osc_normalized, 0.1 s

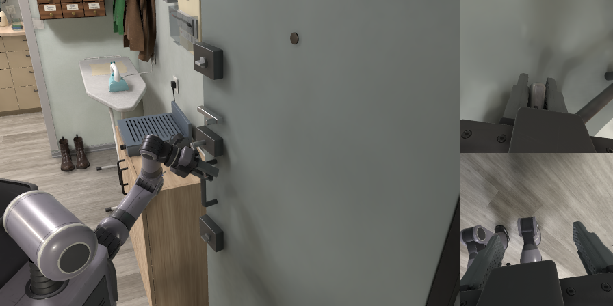R 376 -252 837, 0 0 -100, 0 -100 0, 94. L 340 462 1082, 80 32 -51, -60 31 -74, 23. Camera 676 -626 1752, -22 86 -46, 97 25 1

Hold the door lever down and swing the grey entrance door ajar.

[0.000, 0.000, 0.000, 0.000, 0.000, 0.000, -1.00, -0.048, -0.070, 0.005, 0.055, -0.044, -0.027, 1.00]
